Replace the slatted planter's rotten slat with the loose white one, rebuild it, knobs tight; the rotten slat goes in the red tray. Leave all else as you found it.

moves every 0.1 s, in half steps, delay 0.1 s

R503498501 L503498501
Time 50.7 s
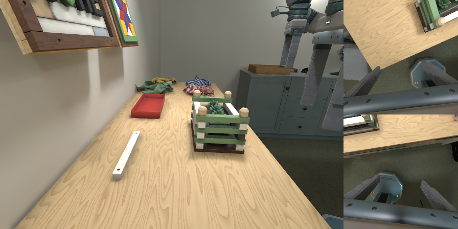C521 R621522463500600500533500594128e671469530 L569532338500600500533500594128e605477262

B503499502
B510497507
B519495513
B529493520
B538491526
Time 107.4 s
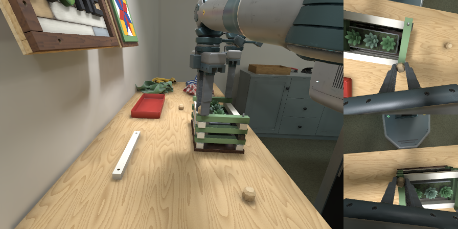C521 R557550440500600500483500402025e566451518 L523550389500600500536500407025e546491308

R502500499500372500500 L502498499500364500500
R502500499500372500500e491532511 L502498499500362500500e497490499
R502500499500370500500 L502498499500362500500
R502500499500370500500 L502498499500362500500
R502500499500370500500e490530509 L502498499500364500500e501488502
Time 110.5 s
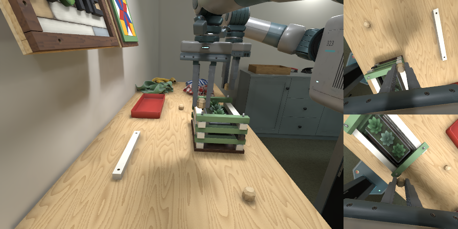C521 R557543447500600499445500583025e565472530 L520543384500600500403500525025e550476305

R508494619502512499500e587522599 L454502426498534501500e517514461
R508500619502512499500e594524592 L457518428498540501500e515520462
R508514619502514499500e594532588 L461540435499544503500e511530469
R508530613502516499500e592540580 L469558447501544502500
R507552603502518499500 L477572461500542500500
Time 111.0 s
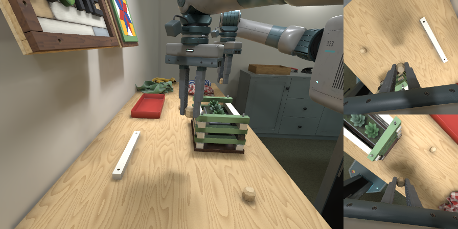C521 R558544473500600499453501589025e584477552 L510547369500600500414500551025e553479296

R506572588502520499500 L484582469500538500500
R504592568503520501500 L490586480500534500500
R505604549501518502500 L493588485501530502500
R505608530501516502500 L497584490501526502500
R503606518501512502500e506546505 L500580494501520502500
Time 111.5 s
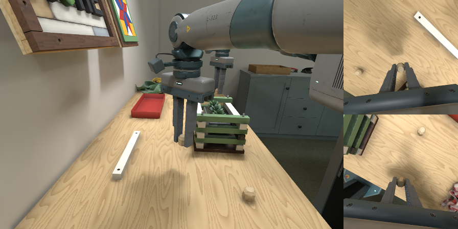C521 R558562490500600500466500594025e599489563 L507565364500600500430500572025e554490293

R502590506501508502500 L501572497500514500500e497534503
R503572501 L502562499
R502550499 L502546499
R502534499 L502534499
R501518497500500500500 L502520499
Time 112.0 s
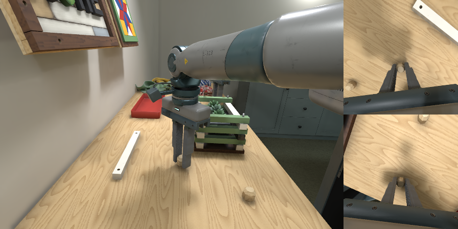C521 R559579491500600500471500596025e600497564 L507579363500600500437500577025e553498293

hold
hold
hold
R502500499500500500515 L502500499500500500515
hold
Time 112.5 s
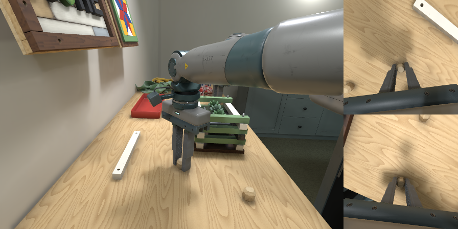C521 R559581491500600500471500596025e599498564 L507581364500600500437500577025e553499293

hold
hold
R502482499 L502482499
R502454499 L501454497
R499422496500502500500 L502426499500504500500
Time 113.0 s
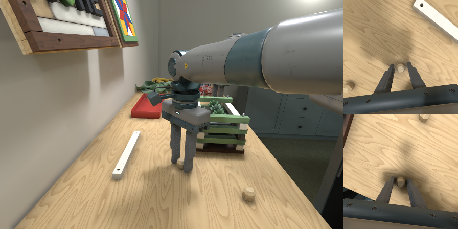C521 R559580491500600500471500596040e600498564 L507580364500600500437500577040e553499293

R500394492500508500500 L504410501500512500500
R492380481500514500500e486444488 L508404504500522500500
R486378467500516500500 L511402507500528500500
R475388447500518500500 L514402512500532500500e501446510
R465402427500520500500 L521406521500536500500
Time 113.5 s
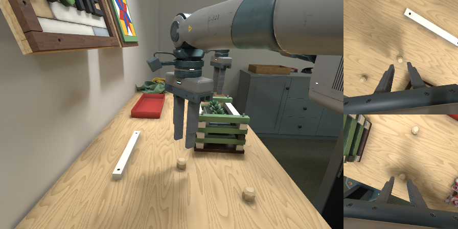C521 R557557488500600500478500598040e599489563 L508561364500600500447500585040e554490292

R453424410502520499500 L531414532500542500500
R447448395500518500500e398448414 L543428545500546500500
R442470388500516500500 L553448555500544500500
R441486384500514500500 L559468563500540500500
R441496382500512500500 L566486570499536498500
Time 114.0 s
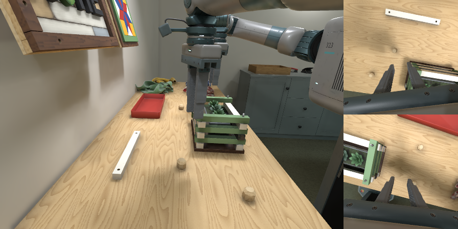C521 R546544467500600500492500600040e580477548 L516545373499600500476500597040e554481296

R441502382498510501500 L567498569499532498500
R443508392498512501500e422496398 L562506565500530500500
R453516408498516501500e440498414 L550514552500530500500
R467516435499514503500 L534516536500526500500
R482510464499510503500
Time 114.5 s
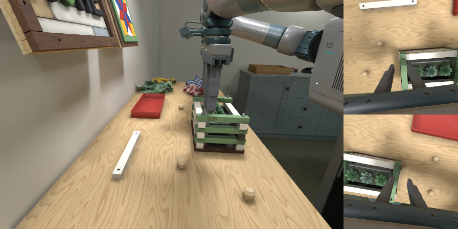C521 R534546444501600500502499600040e562474525 L528546387500600500500500600040e549479304

L509504508502508499500
hold
hold
hold
R503522501500500500492 L502520499500500500492
R504542501 L502542499
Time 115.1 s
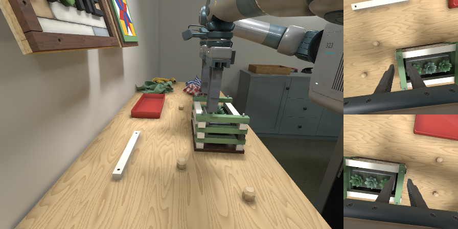C521 R532547441500600500505500600040e559474521 L529547389500600500505500600040e549481306

R504550501 L502550499
R502540499 L502542499
R502524499 L502522499
hold
hold
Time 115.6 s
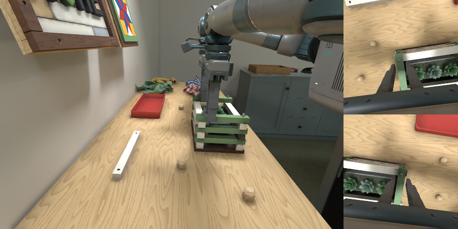C521 R532555441500600500505500600032e558479522 L529555388500600500505500600032e548486306

hold
R502498499500500500480 L502500499500500500480
hold
hold
hold
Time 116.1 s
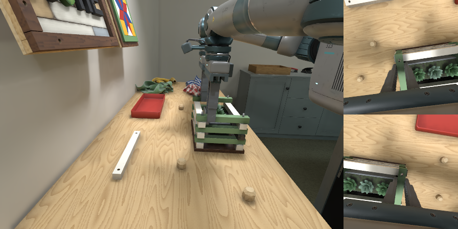C521 R532555441500600500505500600021e558480522 L529555388500600500505500600021e548486305

R502496499 L503496501
R502480499 L503480501e501482504
R502460499 L502460499e503474503
R502446499 L502446499e504468505
R503446501 L504446499
R502462499 L502462499
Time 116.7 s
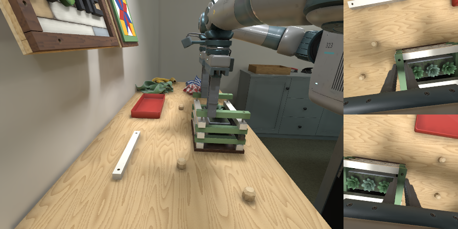C521 R532550441500600500505500600021e558477522 L529550388500600500505500600021e548482306

L502480499
hold
hold
hold
hold
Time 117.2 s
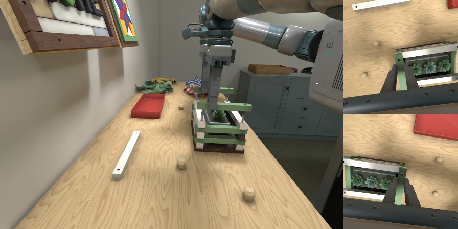C521 R532546441500600500505500600021e559474521 L529546388500600500505500600021e549479306

R503484529500500506500 L500484473
R503474558501500510500 L497474444
R508480586e553496576 L496480413
R511502597e556510581 L498502400
R509542591 L499542408
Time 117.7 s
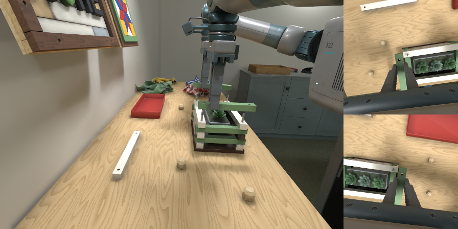C521 R533543451496600500505500600021e564473529 L528543379500600501505499600021e552479299

R506578574 L498576427
R505604549 L497602451
R503612530 L499612469e506558479
R505612515 L501614483
R505606509e496554508 L503608491
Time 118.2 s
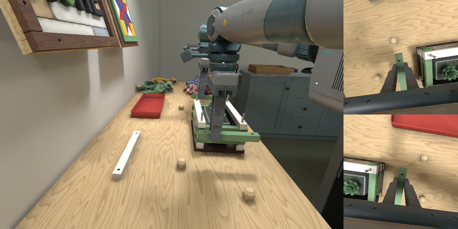C521 R533562464496600500505500600021e571484540 L528562366500600500505500600021e558489286

R504592505 L503592495
R503572501 L501572497
R502550499 L502552499
R502534499 L502534499
R502520499 L503518501
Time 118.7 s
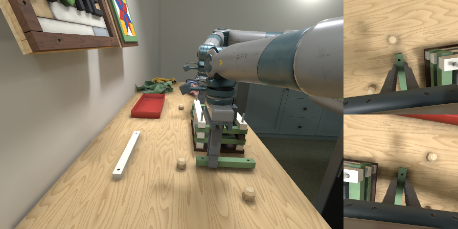C521 R534579465496600501505500600021e570494541 L528579365500600500505500600021e558500286

R502508499
hold
hold
hold
R502500499499498504519 L502498499500500500519
hold
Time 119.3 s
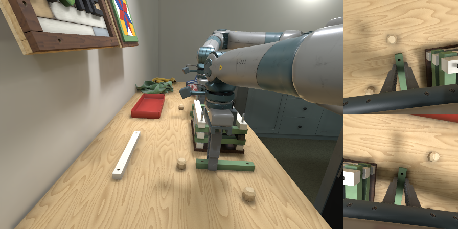C521 R534581465497600500505500600021e569495541 L528581365500600500505500600021e558501286

hold
R502498499500500500500
R502482499501500497500 L502484499
R504454499500500492500 L502456499
R504418499500522492500 L503420501500520500500
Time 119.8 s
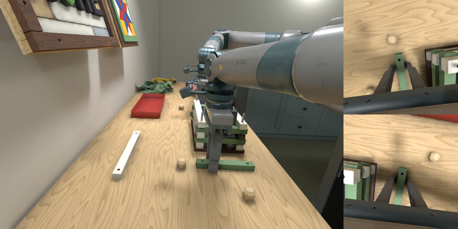C521 R534581465496600500504500600040e569495541 L528580365500600500505500600040e558501286

R503390495498560494500e502440493 L506390505500556500500e501440502
R498376488499598498500e500428487 L514374512500594500500e499432509
R497376478499620498500e495424478 L522372525500618500500e495432518
R494390466499630498500e487430466 L533386538500630500500e488444529
R490406455500632500500e480434456 L541404550500634500500e481456539
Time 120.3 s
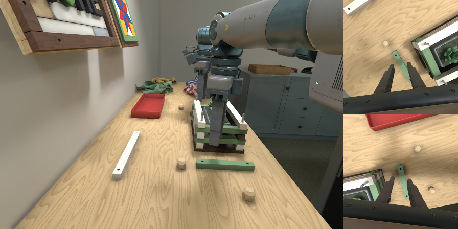C521 R533559463500600500550500587040e570483539 L530559367500600500549500587040e558489286

R486428442500634500500e472442444 L554430565498636501500e470470553
R484448429500634500500e465448433 L564454579498632501500e464480566
R479470412500610500500e454462418 L576476591500608500500e459490578
R473486393500568500500e444476400 L582490602500568500500e454488589
R471502387e441492397 L581504599e458492593
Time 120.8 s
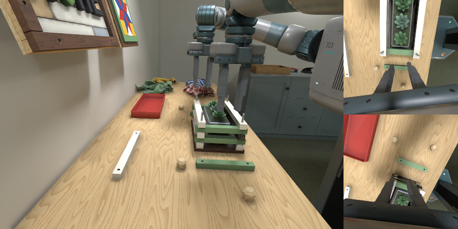C521 R530544450500600500600500508040e564470527 L541544381500600500600500509040e552482298

R476514394e448504405 L571514587499510498500e462498587
R485518423 L552518561501502497500e475506567
R493512458 L532512534e487506533
R497504484
hold
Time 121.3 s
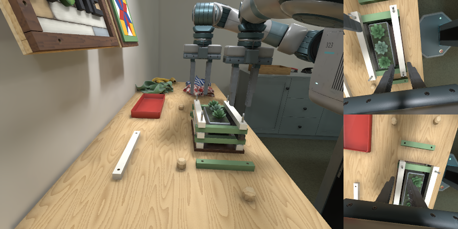C521 R525546431501600501600499495040e555469509 L554547398500600499600500495040e545480314

R502498499
hold
R503502501500500500492 L500502500500500500492
R503520501 L502520499
R502540499 L502542499
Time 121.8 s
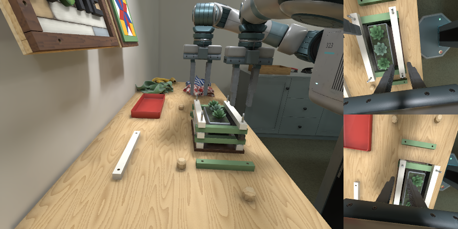C521 R525547430500600500600500495032e554469509 L554547398500600500600500495032e545480314

R500556500 L503556501
R500560500 L502560499
R503550501 L502550499
R503536501 L502536499
R502518499 L502520499
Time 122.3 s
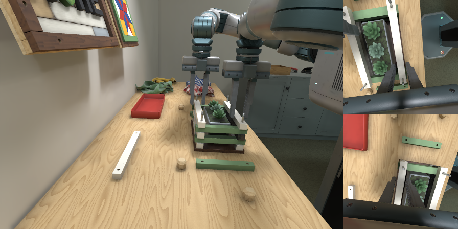C521 R525557430501600501600500495032e553475509 L554557398501600500600499495032e544488315

hold
hold
hold
R502500499498500501480 L503500501500500500480
hold
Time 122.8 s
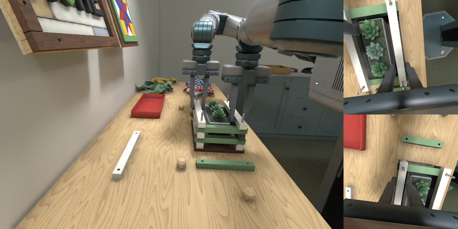C521 R525560430500600500600500495032e552477509 L554560398500600500600500495032e544489315

hold
R502500499500500500500
R502496499 L502496499
R502480499 L502480499
R503462501 L502462499
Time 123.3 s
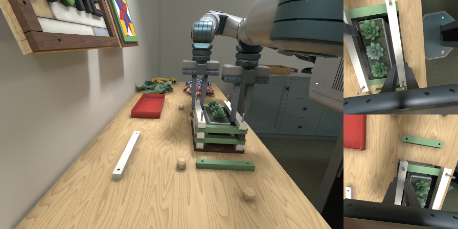C521 R525560430500600500600500495021e552477509 L554560398500600500600500495021e544489315

R503446501e508468500 L503448501
R502442499 L504444501
R502442499 L502444499
R502448499 L502448499
R502464499 L502464499
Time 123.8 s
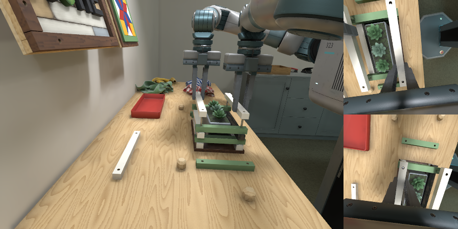C521 R525550430500600500600500495021e554471509 L554550398500600500600500495021e545483314

hold
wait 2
L502498499
hold
R504496501 L502486485500484500500
R503492501 L502468460500458500500
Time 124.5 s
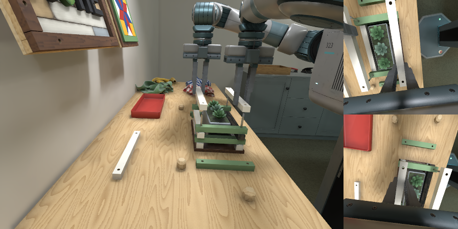C521 R525546430500600500600500495021e555469509 L554546398500600500600500495021e545480314

R494486514 L500460425501438502500e538470421
R483478539 L500468393500432500500e554480391
R469476568 L503484374500434500500e569492370
R459482590 L500494366500434500500
R454498600 L500500366500430500500
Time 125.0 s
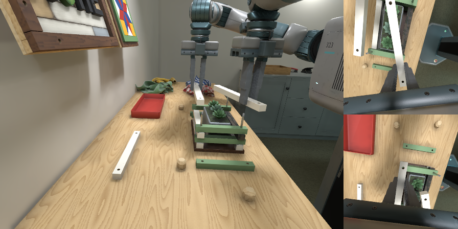C521 R522543436500600500600500496021e557468513 L554540382500600501594500534021e554476297

R455518600 L500506366497428499500
R458542588 L501526376497422499500
R466568573 L502558393497416499500
R475588556e501550525 L502590424500414500500
R483602539e497554516 L501616456500418500500
